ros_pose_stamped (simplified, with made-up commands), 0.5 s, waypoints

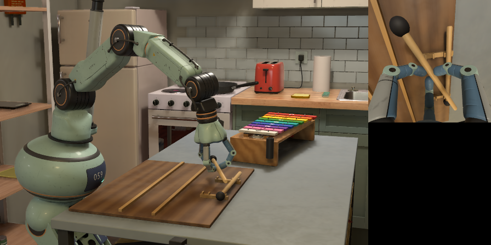R 586 -267 52, 15 8 -99, 81 -57 8, 14, tips 0 -15 131, 14 8 132, -13 6 131. Base. Camera 987 -1745 483, -31 93 -19, 95 32 -1
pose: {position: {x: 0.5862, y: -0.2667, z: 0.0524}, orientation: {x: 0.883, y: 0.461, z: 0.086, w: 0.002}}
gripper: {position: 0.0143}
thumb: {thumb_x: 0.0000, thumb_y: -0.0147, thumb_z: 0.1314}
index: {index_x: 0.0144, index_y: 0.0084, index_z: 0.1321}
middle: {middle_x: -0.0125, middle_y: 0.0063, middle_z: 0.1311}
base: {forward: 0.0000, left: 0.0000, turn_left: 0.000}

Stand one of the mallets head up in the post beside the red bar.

pose: {position: {x: 0.5809, y: -0.2306, z: 0.0741}, orientation: {x: 0.710, y: 0.699, z: 0.086, w: -0.032}}
gripper: {position: 0.0001}
thumb: {thumb_x: 0.0000, thumb_y: -0.0134, thumb_z: 0.1307}
index: {index_x: 0.0104, index_y: 0.0058, index_z: 0.1299}
middle: {middle_x: -0.0103, middle_y: 0.0067, middle_z: 0.1303}
base: {forward: 0.0001, left: 0.0000, turn_left: 0.000}
